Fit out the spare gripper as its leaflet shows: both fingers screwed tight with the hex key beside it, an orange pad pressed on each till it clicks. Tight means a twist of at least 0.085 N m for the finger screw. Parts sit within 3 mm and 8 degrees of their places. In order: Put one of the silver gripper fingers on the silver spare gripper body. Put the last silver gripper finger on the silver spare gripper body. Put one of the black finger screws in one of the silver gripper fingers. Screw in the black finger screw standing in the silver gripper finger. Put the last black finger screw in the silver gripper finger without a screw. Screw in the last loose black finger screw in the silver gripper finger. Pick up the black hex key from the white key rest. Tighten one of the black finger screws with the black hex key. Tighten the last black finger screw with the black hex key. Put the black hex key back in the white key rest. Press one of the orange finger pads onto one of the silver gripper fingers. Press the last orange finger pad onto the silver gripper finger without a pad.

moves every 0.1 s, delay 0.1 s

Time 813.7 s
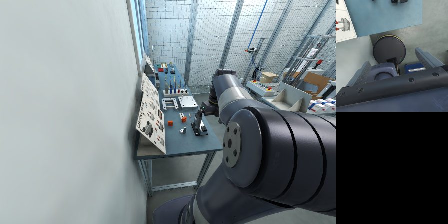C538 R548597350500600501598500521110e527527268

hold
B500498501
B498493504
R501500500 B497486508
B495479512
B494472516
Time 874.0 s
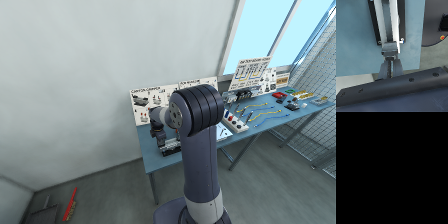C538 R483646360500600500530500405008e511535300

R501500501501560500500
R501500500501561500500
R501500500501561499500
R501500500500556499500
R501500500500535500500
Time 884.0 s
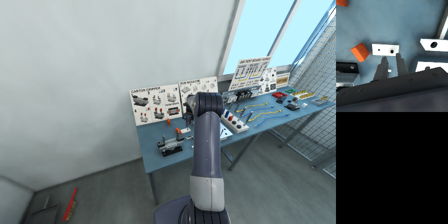C538 R537658407500600500577500563022e532557334

hold
hold
R501499499
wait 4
R499499499
hold
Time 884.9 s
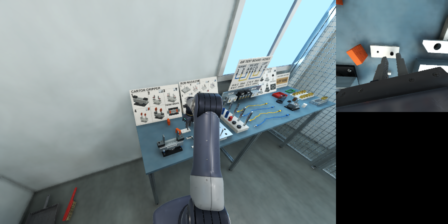C538 R537660407500600500577500563022e532558334

hold
hold
R500507499
R500514499
R500517499
R500514500
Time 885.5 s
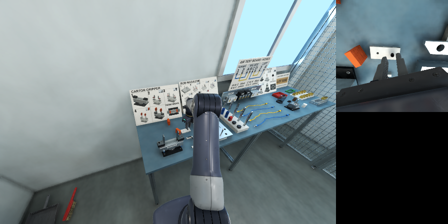C538 R537664407500600500577500563022e532560336

R500508499
hold
R500499499
hold
R500499499500499500478
hold
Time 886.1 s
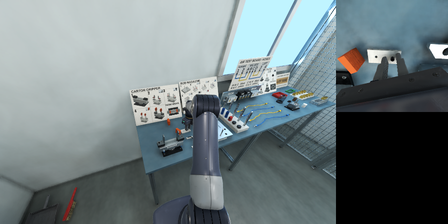C538 R537667407500600500577500563021e532561337

hold
hold
R500498499
R500489499
R500479497500497500500
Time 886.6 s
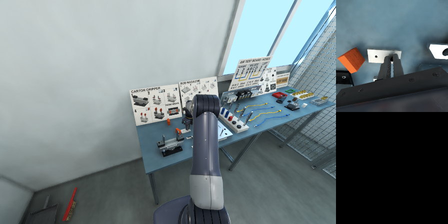C538 R537667407500600500577500564009e532560336

R496473490500483500500
R492473482500468500500
R488475475500455500500
R487478472500448500500
R487478471500445500500
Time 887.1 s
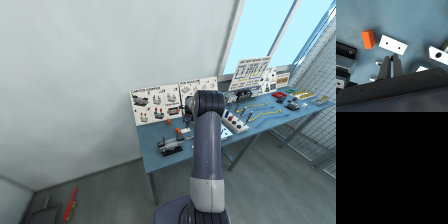C538 R533653399500600500534500594009e529549325

R486478470499444500500
R486479470499445500500
R486479469499443500500
R486479470500444501500
R487480471500446501500
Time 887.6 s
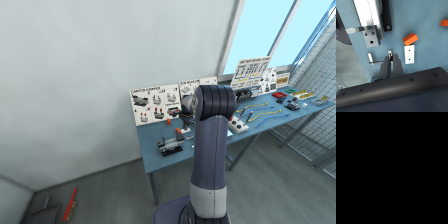C538 R525642383501600500435500576009e526538309

R488486474499452500500
R490494479499460500500
R495505488499477500500
R499513496500492500500
R500511500
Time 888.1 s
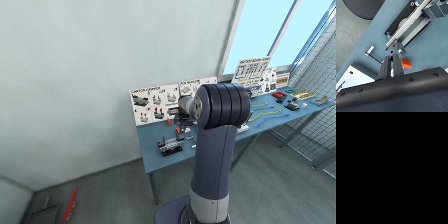C538 R520639373501600500402501518009e524534303

hold
hold
R501499499
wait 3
R501500500
hold
hold
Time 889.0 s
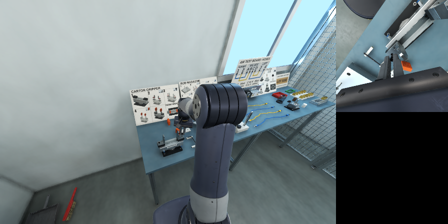C538 R520641373501600500402501518009e524535303

hold
R501503500
R501507500
R500508499
R500508499
R500507500
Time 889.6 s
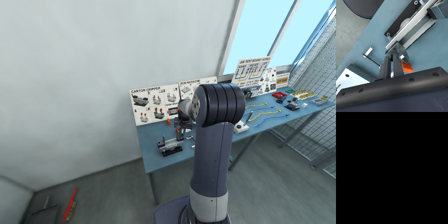C538 R520644373501600500402501518009e524535305

R501507500500504500500
R501504500500524500500
R500501500500547500500
R500501500501558500500
R500501500501560500500
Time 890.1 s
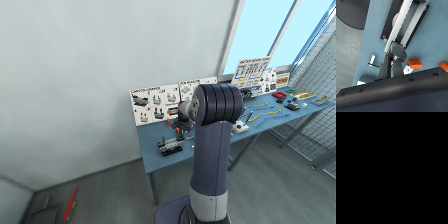C538 R520646373500600500428500569009e524536306

R500501500500560500500
R500501501500560500500
R500501501500560500500
R500501501500561500500
R500501501500561500500
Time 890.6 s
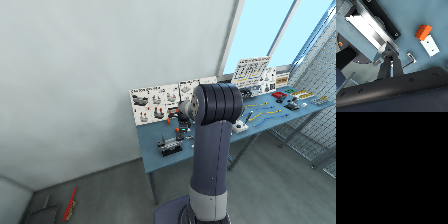C538 R520646373500600500529500596009e524536306

R500501501500561499500
R500501501500561499500
R500500501501560500500
R501500501501560500500
R501500501501560500500
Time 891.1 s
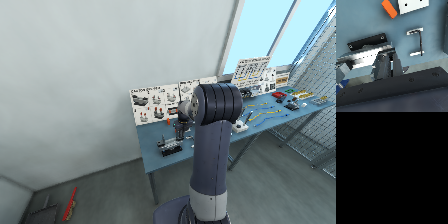C538 R520646373500600499599500514009e524536306

R501500501501560500500
R501500501501560500500
R501500501500561499500
R501500501500561499500
R501500501501560499500
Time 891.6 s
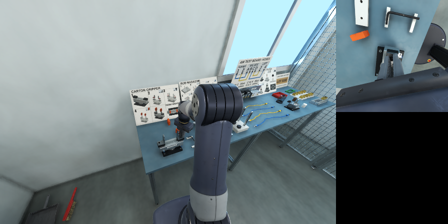C538 R520646373500600499557500418009e524536306

R501500501501561500500
R501500500501560500500
R501500500501560499500
R501500500500560499500
R501499500500560500500
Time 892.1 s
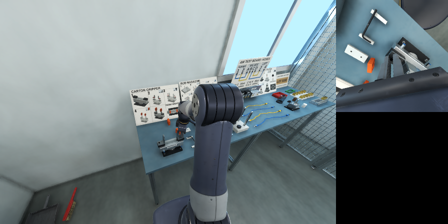C538 R520646373500600500450500413008e524536306

R501499500501560500500
R501499500501556499500
R501499500500535499500
R501499500500513500500
hold
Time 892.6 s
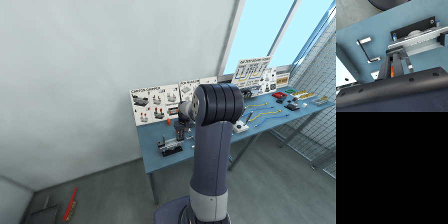C538 R520646373500600500404500471008e524536306

hold
R501499500500475500514
R501499500500450500506
R500499500500440500500
R500499500500439500500
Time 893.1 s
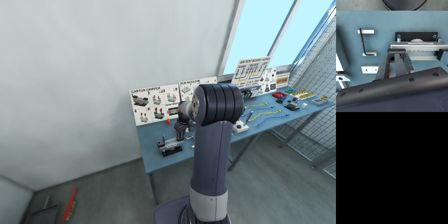C538 R520646373500600500435500424014e524536306

R500499500500439501500
R500499499500440501500
R500500499500440501500
R500500499500440500500
R501499500500440500500
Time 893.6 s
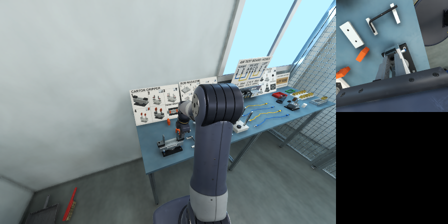C538 R520646373500600500540500409014e524536306

R501499500500440500500
R501499499500440501500
R500499499500440501500
R500499499500440500500
R500500500500441500500
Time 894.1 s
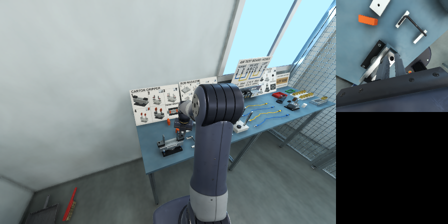C538 R520646373500600500600500496014e524536306

R501500500500439500500
R501499499500440500500
R500499499500440500500
R500499499500440500500
R501499500500441500500
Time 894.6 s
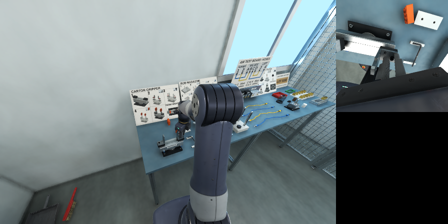C538 R520646373500600500537500593014e524536306

R501499500500440500500
R500500499500440500500
R500500499500440501500
R501499500500440501500
R501499500500440500500
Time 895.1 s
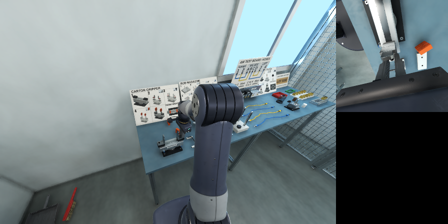C538 R520646373500600500441500581014e524536306

R500499499500441500500
R500499499500444500500
R501500499500465500500
R500500500500491500485
R500500500500523500500
